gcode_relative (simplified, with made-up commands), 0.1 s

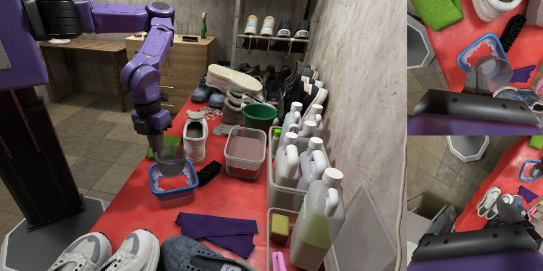R 424 10 447, 0 0 -100, 0 100 0, 94. L 401 384 119, 14 8 -99, 86 49 16, 5. Camera 908 212 510, -71 45 -54, 52 85 2

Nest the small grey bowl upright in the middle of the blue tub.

T2 G91 G1 X0.1 Y0.0 Z-8.2 A0.0 B0.0 C0.0 S4.6
